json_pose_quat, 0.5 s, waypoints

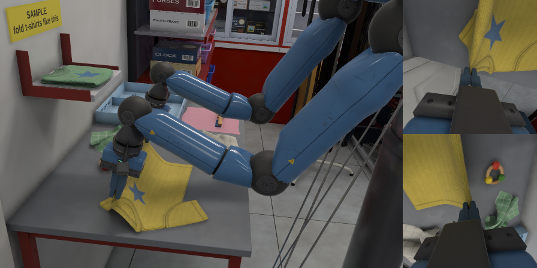R 611 -172 918, 23 0 -97, 97 0 23, 5. L 611 136 917, 23 0 -97, -97 0 -23, 5. Base. Camera 367 850 1443, 6 -90 -43, -99 -9 7
{"right": {"position": [0.611, -0.172, 0.918], "rotation": [0.080, 0.702, 0.703, 0.082], "gripper": 0.005}, "left": {"position": [0.611, 0.136, 0.917], "rotation": [0.079, -0.704, 0.701, -0.081], "gripper": 0.005}, "base": [0.000, 0.000, 0.000]}

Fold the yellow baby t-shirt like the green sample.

{"right": {"position": [0.609, -0.184, 0.965], "rotation": [0.140, 0.697, 0.690, 0.137], "gripper": 0.007}, "left": {"position": [0.614, 0.125, 0.964], "rotation": [0.140, -0.687, 0.699, -0.141], "gripper": 0.007}}
